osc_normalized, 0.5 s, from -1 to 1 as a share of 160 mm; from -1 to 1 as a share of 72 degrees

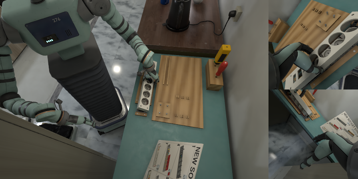R 439 -50 109, 0 0 -100, 47 88 0, 81, tips 13 -10 103, 18 89 104, 3 90 105. L 323 366 70, -22 -34 -91, -52 -75 41, 55, tips 13 -6 105, 18 -73 106, 3 -74 105. Base. Camera 769 163 819, -50 12 -86, 38 92 -9

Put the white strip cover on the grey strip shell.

[0.000, 0.000, 0.000, 0.000, 0.000, 0.000, -1.00, 0.000, 0.000, 0.000, 0.000, 0.000, 0.000, 0.000, 0.000, 0.000, -0.028, -0.044, -0.054, 0.047, -0.028, 0.001, 0.01, 0.000, 0.000, 0.000, 0.000, 0.000, 0.000, 0.000, 0.000, 0.000, 0.000, 0.000, 0.000]
